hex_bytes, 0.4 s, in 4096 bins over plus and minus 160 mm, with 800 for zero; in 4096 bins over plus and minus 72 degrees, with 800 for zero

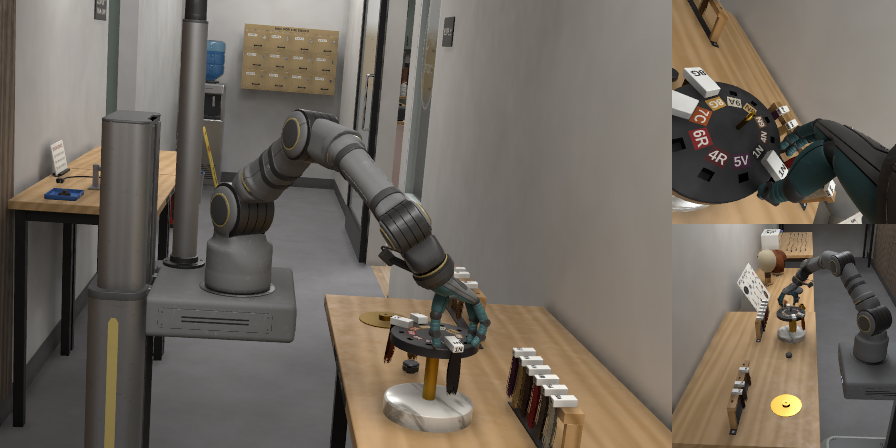R 224 439 1361, 3 100 -2, 93 -2 38, 50, tips 13 8 105, 18 70 105, 3 71 106. Base. Camera 594, 2 19 98, 100 -8 0

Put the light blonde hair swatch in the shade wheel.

7EC8776CC7F380481D604800800800800800800800800800800800800
